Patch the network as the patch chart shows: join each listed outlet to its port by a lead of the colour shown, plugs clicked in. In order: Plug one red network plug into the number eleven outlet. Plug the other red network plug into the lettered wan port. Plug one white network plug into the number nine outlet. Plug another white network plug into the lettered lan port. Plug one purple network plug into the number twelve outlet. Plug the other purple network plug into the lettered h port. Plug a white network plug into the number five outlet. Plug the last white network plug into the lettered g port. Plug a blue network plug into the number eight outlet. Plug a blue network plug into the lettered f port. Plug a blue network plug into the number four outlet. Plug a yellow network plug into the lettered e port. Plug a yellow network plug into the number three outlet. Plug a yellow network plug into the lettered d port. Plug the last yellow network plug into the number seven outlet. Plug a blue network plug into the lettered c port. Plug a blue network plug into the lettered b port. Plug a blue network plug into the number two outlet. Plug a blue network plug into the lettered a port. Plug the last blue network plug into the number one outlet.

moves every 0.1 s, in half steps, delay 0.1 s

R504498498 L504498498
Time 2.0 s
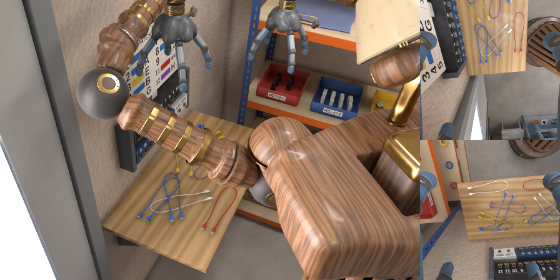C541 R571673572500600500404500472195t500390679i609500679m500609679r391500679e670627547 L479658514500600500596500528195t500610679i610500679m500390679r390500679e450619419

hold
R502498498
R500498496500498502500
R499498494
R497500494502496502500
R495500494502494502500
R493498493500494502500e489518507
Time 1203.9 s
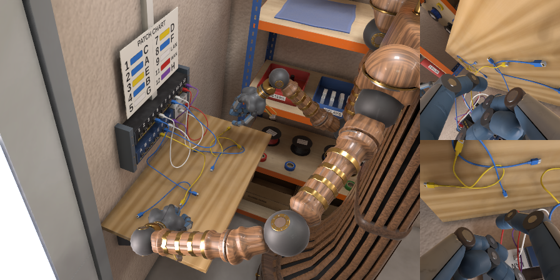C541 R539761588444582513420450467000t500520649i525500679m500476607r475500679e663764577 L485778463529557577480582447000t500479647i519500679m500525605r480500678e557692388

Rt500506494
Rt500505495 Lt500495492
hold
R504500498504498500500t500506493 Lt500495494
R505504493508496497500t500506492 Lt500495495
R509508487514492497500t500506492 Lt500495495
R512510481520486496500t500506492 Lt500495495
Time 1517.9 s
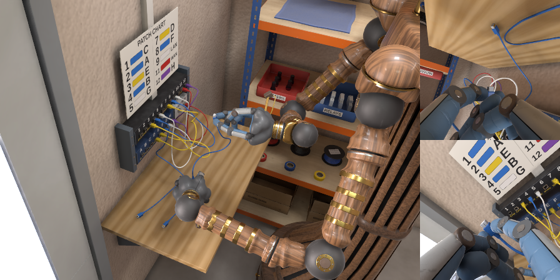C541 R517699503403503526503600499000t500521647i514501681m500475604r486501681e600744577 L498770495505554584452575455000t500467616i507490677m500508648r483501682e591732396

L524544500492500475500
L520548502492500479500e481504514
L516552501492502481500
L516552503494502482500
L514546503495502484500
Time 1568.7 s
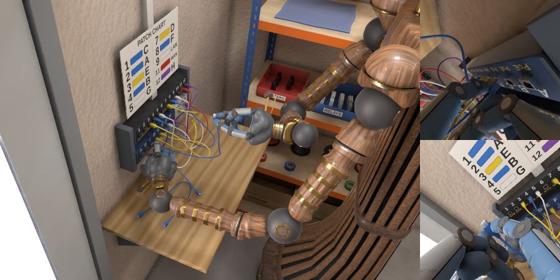C541 R518699503403503525503600499000t500521647i514501681m500475604r486501681e601744577 L460759530484504599401504484000t500467616i512497681m499508649r487499681e571743431

Li492509495r511504494
Lt500499506i488512493
Li485512491r511505494
Li483510490
hold
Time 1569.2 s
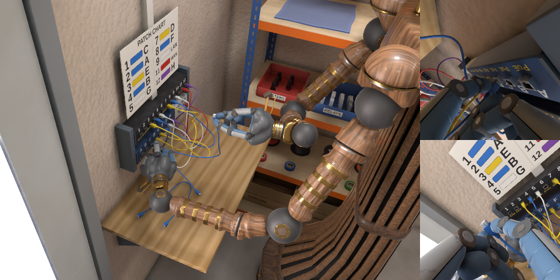C541 R517699503403503525503600499000t500521646i514501681m500476605r486501681e601744577 L460759530484503599401504484000t500467616i513503680m499508649r487499680e570743431

hold
hold
hold
hold
hold
Lt500499505i508500501r496500500
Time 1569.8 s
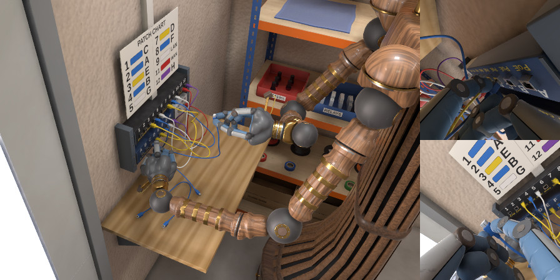C541 R517699503403503525503600499000t500521647i514501681m500475604r486501681e601744577 L460759530484503599401504484000t500467616i512504680m499508649r487500680e570743431

Lr493500501
Lr492500501
Li506499501r495500501
Lt500499503i501498499r499500499
Li500497499
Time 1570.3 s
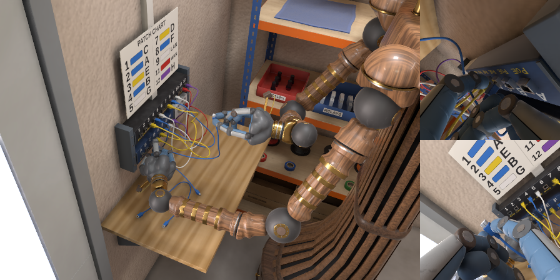C541 R517699503403503525503600499000t500521646i514501681m500476605r486501681e601744577 L459759531483504599401504483000t500467617i520504681m499508649r480500681e570743431

Li499497498
Lt500499504
hold
Lt500499505r500500499
hold
hold
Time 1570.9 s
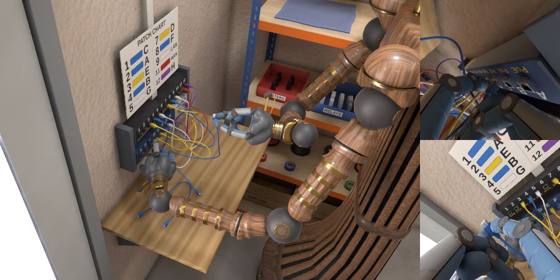C541 R517699503403503525503600499000t500521647i514501681m500475604r486501681e601744577 L459759531483504599402504483000t500467616i519500679m499508649r481500679e570743431

L506498501500500502500
L510498501t500499503
L512498501502498504500
L514498501505498506500
L514498501t500499504
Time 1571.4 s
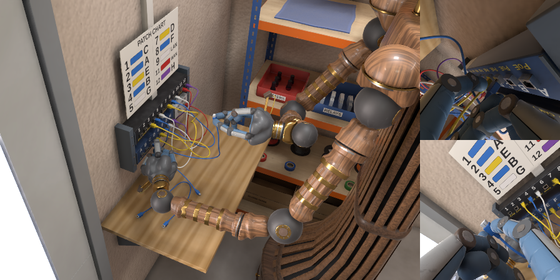C541 R517699503403503525503600499000t500521646i514501681m500476605r486501681e601744577 L460759531483503598402502483000t500467616i519500679m499508649r481500679e572744431

L512498501502500504500
Lt500499505
hold
hold
hold
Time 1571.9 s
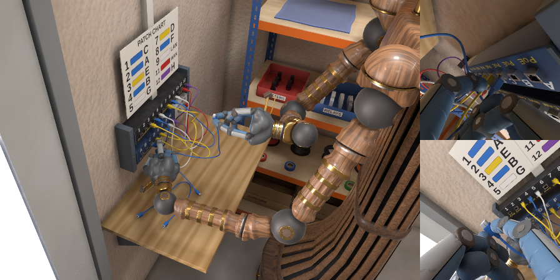C541 R517699503403503525503600499000t500521647i514501681m500475604r486501681e601744577 L462759530482500598402500482000t500467616i519500679m499508649r481500679e575746432

Lt500499503i492500499r508500499
hold
Li491500498r509500498
Lt500499504i489500496r511500496
Li488499495r511501495
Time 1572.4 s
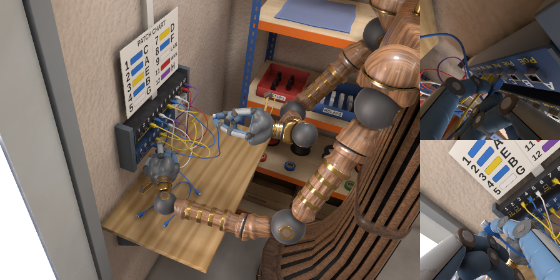C541 R517699503403503525503600499000t500521646i514501681m500476605r486501681e601744577 L462759530482500598402500482000t500467616i513500678m499508648r486500678e574746432

Lt500499505i488499494r512501494
Lt500499506i486499492r514502493
Li484499490r515502492
Lr516502490
Lt500499503
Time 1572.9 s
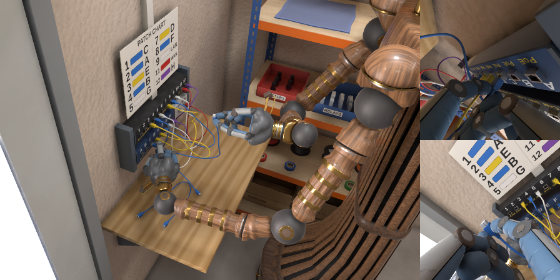C541 R517699503403503525503600499000t500521647i514501681m500475604r486501681e601744577 L462759530482500598402500482000t500467617i511500678m499508649r489500679e574746432

Lr516503490
hold
hold
L500498500
L498500500
L496498502
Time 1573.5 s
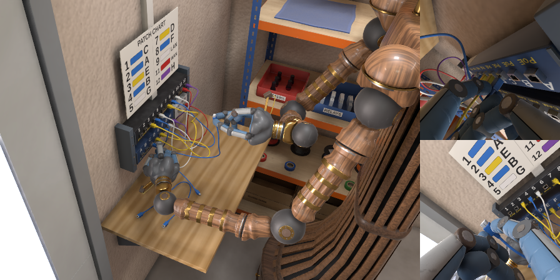C541 R517699503403503525503600499000t500521647i514501681m500476604r486501681e601744577 L462759530482500598402500482000t500467616i511500678m499508648r489500678e574746432

L492498505
L488498503
L488498503
L486498505
L484498505
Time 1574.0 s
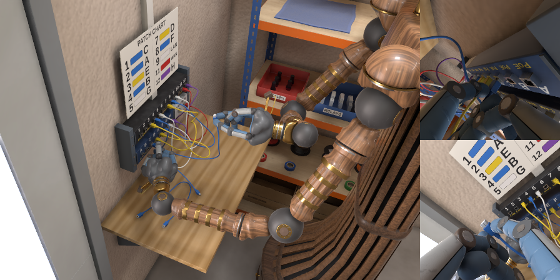C541 R518699503403503525503600499000t500521646i514501681m500476605r486501681e601744577 L460759530483500598402500483000t500467616i510495678m499508648r489495678e572745432

L485500507t500499504i491508495r511507494
L485500507i486512492r515512490
L485500507t500499505i485512491r516512490
L484498505t500499506r516512490
Li484512490
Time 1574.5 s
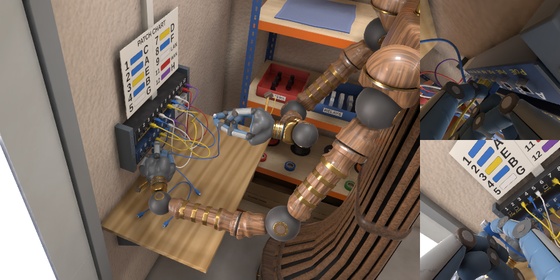C541 R518699503403503525503600499000t500521647i514501681m500476604r486501681e601744577 L459759531484500599401500484000t500467616i510493677m499508648r489493677e569743433

hold
hold
hold
hold
L490498505
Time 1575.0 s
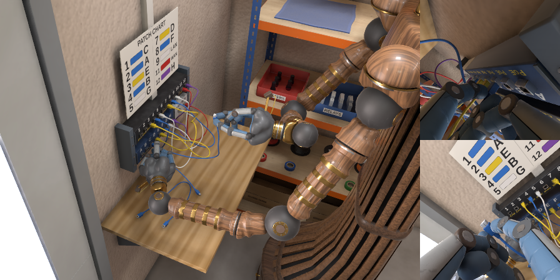C541 R518699503403503525503600499000t500521646i514501681m500476605r486501681e601744577 L458759531484500599401500484000t500467616i510492677m499508649r489492677e569743433

L496498502
L504496502
L510496501
L510496501
L508496499
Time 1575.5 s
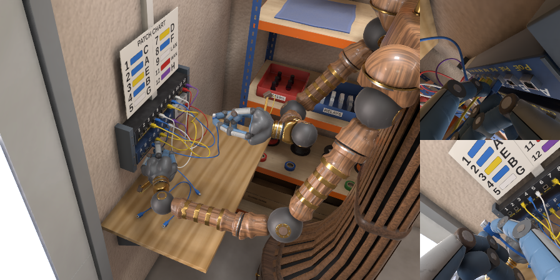C541 R517699503403503525503600499000t500521647i514501681m500476604r486501681e601744577 L460759531483500598402500483000t500467616i510499677m499508649r489499678e572745433

hold
L502496500
hold
Lt500499503i490498495r511497495
Lt500499505i507499501r493499501
Li508499501r492499501
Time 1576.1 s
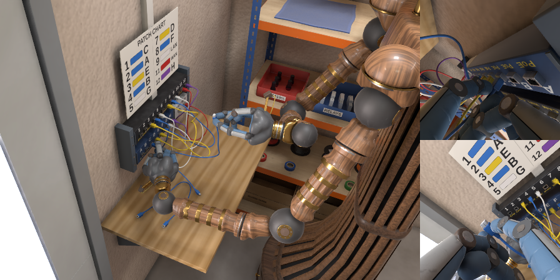C541 R517699503403503525503600499000t500521646i514501681m500476605r486501681e601744577 L461759531482500598402500482000t500467616i510502677m499508649r489502678e573745433

Li508502501r492502501
L504498500i508502500r492501500
Li504500500r496500500
Lt500499503i501499500r499499500
hold
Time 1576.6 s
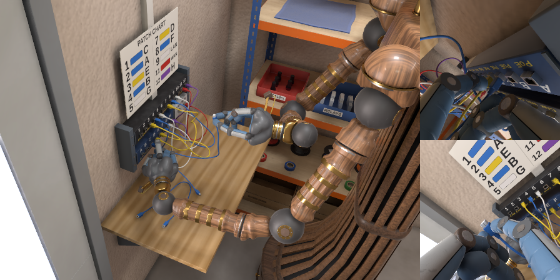C541 R517699503403503525503600499000t500521647i514501681m500476604r486501681e601744577 L461759530482500598402500482000t500467617i521502678m499508649r479502678e573745432

Lr501499500
Li499499500r501499500
Lt500499504
Lt500499505
hold
hold
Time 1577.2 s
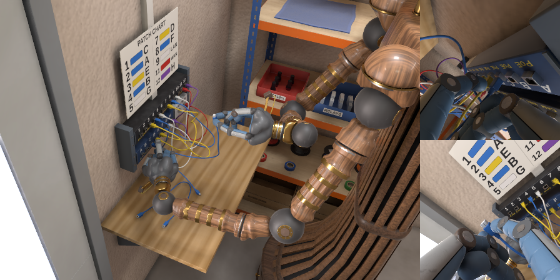C541 R517699503403503525503600499000t500521646i514501681m500476605r486501681e601744577 L461759530482500598402500482000t500467616i520500679m499508648r480500679e573745432

L506498495
L507498487t500499503
L510496473
L512496459
L513498443
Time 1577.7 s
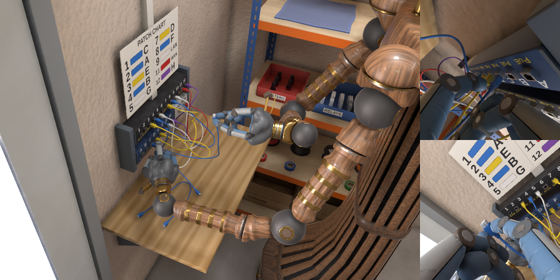C541 R517699503403503525503600499000t500521647i514501681m500476604r486501681e601744577 L462759527482500598402500482000t500467616i520500679m499508648r480500679e575746431

L512498429t500499504
L515492418497502494500t500499505
L519484416497502488500
L525476415495500484500
L533470419492500479500
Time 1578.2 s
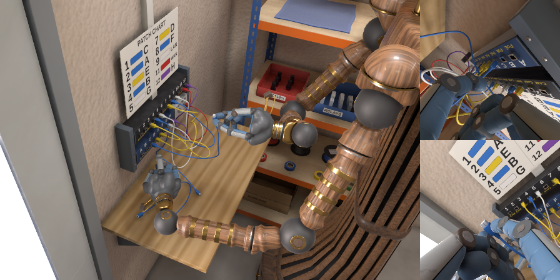C541 R517699503403503525503600499000t500521646i514501681m500476605r486501681e601744577 L465758507482502598402504482000t500467616i520500679m499508648r480500679e581746423

L541462422489502471500t500499503
L546458426487502467500
L546456428487500465500
L546458430487500465500
L543472436487502465500t500499504
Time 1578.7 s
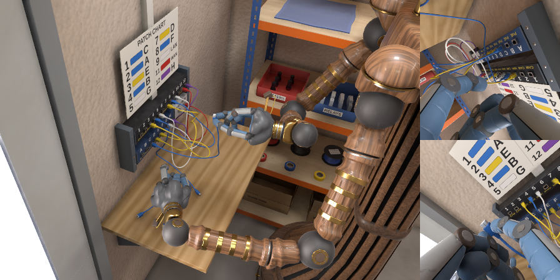C541 R517699503403503525503600499000t500521647i514501681m500476604r486501681e601744577 L474750487483515597406526479000t500467616i520500679m499508648r480500679e592742408

L537484446489502465500t500499505m501509491
L532500457489502465500
L529516467487502465500t500499506
L524530476487500465500
L522538482487500465500t500499504
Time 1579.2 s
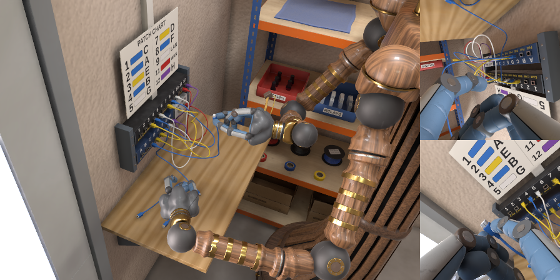C541 R517699503403503525503600499000t500521646i514501681m500476605r486501681e601744577 L485748470491532594421555474000t500467616i520500679m499508648r480500679e596733395

L521540484487500467500t500499503
L521542482487500467500
L521542482487500465500t500499504
L521542484487500465500
L521542484487500465500t500499505
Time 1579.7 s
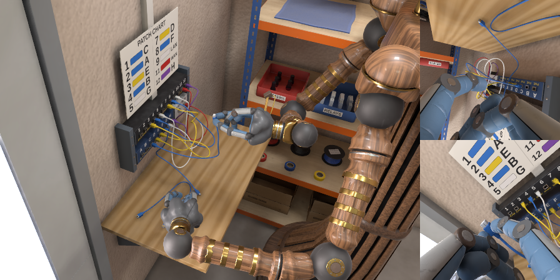C541 R517699503403503525503600499000t500521647i514501681m500476604r486501681e601744577 L491760465503544590443575465000t500467616i520500679m499508648r480500679e593727390

L521540482487500467500t500499506
L521540482487500467500
L521540484487500467500
L519536486487500469500t500499503
L515530489490500475500
